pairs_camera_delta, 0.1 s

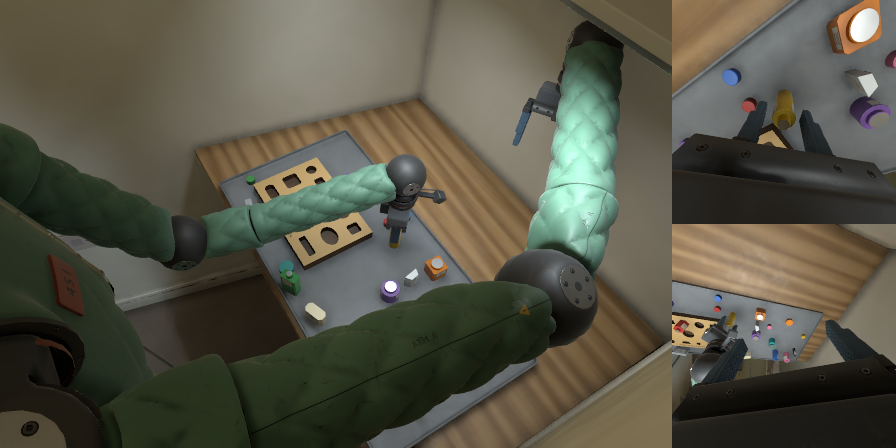R 418 -147 973, -10 75 65, 85 40 -33, 110. L 150 14 1220, 1 57 82, -23 80 -55, 47. Camera 1085, -1 -57 -82

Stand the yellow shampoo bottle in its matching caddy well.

R: position x=+0 y=+0 z=+0 rotation rx=-0.1 ry=+0.0 rz=+0.0 | L: position x=-1 y=+1 z=+2 rotation rx=+0.0 ry=+0.1 rz=-0.1 grip=-13
